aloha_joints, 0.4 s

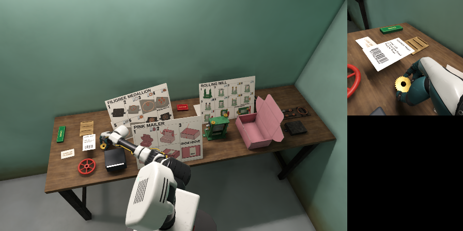R joints 23 28 60 38 -44 19, 562 -449 27, 21 37 -91, 87 -50 -1, 22, tips 15 20 124, 15 71 125, 7 43 70, -10 41 62, -21 39 56. Torso joints 432. Base. Camera -69 176 1319, 17 -61 -77, -95 -30 3
[0.394, 0.486, 1.049, 0.672, -0.762, 0.333, 0.23, 0.015, 0.020, 0.124, 0.015, 0.071, 0.125, 0.007, 0.043, 0.070, -0.010, 0.041, 0.062, -0.021, 0.039, 0.056, 0.432, 0.000, 0.000, 0.000]

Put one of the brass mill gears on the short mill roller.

[0.398, 0.620, 1.259, 0.749, -1.094, 0.410, 0.07, 0.016, 0.034, 0.122, 0.017, 0.058, 0.123, 0.007, 0.043, 0.065, -0.010, 0.042, 0.058, -0.021, 0.040, 0.053, 0.432, 0.000, 0.000, 0.000]
